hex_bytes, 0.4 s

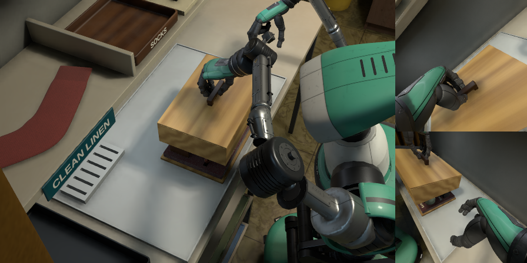R 228 905 1159, 2 93 -37, -100 -1 -7, 62, tips 15 8 124, 23 85 125, 7 85 125, -10 40 66, -21 39 60. L 54 861 900, -7 100 3, 86 8 -51, 11, tips 15 -33 124, 21 -59 125, 4 -59 125, -13 -58 122, -28 -57 109. Base. Camera 1866, 0 76 65, 100 0 0

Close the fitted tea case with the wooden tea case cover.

8008008008008008005BA8008008008008008008008008008008008008008008007D58739498B582F7F9FFF800800800800800800800800800800800800800800800800800800
